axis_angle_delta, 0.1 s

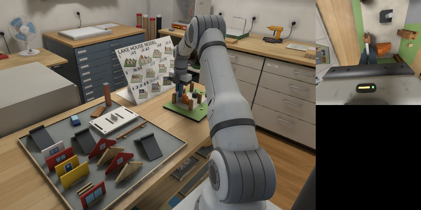R 601 -399 51, 0 0 -100, -99 -15 0, 5. Base. Camera -56 345 585, 63 -57 -52, -67 -74 1

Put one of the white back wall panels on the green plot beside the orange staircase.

position: -0.1 0.1 -0.5; gripper: 0.0
